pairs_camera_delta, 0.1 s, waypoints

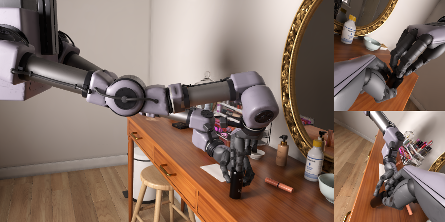R 200 151 864, -3 97 24, 3 -24 97, 18, tips 14 30 125, 22 63 126, 5 64 126, -11 40 66, -27 38 59. L 203 200 884, -14 61 -78, -99 -7 13, 28, tips 15 -25 124, 22 -68 125, 5 -67 126, -12 -43 56, -28 -40 51. Base. Camera 447, 4 -97 -24

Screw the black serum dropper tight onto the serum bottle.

R: position x=+0 y=+1 z=+0 rotation rx=-0.1 ry=+1.7 rz=+0.4 grip=-17 thumb thumb_x=+2 thumb_y=+15 thumb_z=-5 index index_x=+0 index_y=-5 index_z=-2 middle middle_x=+0 middle_y=-6 middle_z=-3 ring ring_x=+0 ring_y=+0 ring_z=-2 little little_x=+0 little_y=+0 little_z=-2 | L: position x=+0 y=+0 z=+0 rotation rx=-0.3 ry=+0.3 rz=+0.0 grip=-14 thumb thumb_x=+2 thumb_y=-21 thumb_z=-6 index index_x=-1 index_y=+11 index_z=-3 middle middle_x=+0 middle_y=+10 middle_z=-3 ring ring_x=+0 ring_y=+1 ring_z=+0 little little_x=+0 little_y=+0 little_z=+0 | base forward=+0 left=+0 turn_left=+0.0
